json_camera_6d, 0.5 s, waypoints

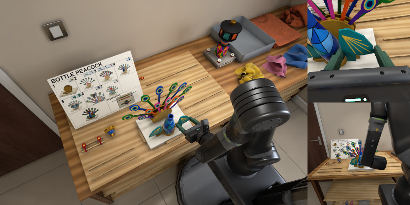R 157 101 938, -47 -39 79, 87 -38 33, 71. Base. Camera 944, 2 -53 -85
{"arm": {"position": [0.157, 0.101, 0.938], "rotation": [-0.172, -0.836, -0.520, 0.865, -0.381, 0.326], "gripper": 0.071}, "base": [0.000, 0.000, 0.000]}

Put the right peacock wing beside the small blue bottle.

{"arm": {"position": [0.147, 0.084, 0.944], "rotation": [-0.186, -0.740, -0.646, 0.880, -0.418, 0.225], "gripper": 0.067}, "base": [0.000, 0.000, 0.000]}
